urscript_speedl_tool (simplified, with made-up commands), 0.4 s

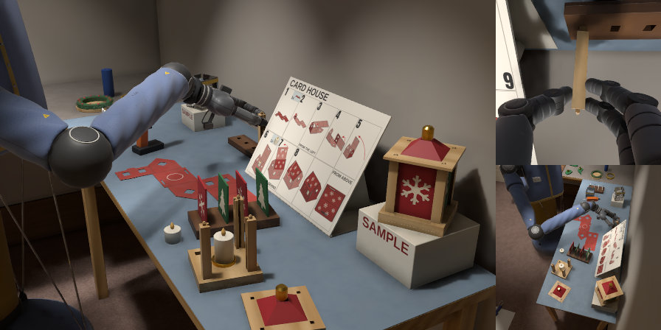R 26 515 1563, 82 48 32, -36 0 93, 13, tips 0 -18 176, 15 18 178, -15 18 179. Base. Camera 644, 0 39 92, 100 1 0

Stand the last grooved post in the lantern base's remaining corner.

speedl(in_tool([-0.070, -0.066, -0.156, 0.04, 0.01, 0.01]), a=5)
rq_move(254)
set_thumb([0.000, 0.000, 0.000])
set_index([0.000, 0.000, 0.000])
set_middle([0.000, 0.000, 0.000])
set_base([0.000, 0.000, 0.000])
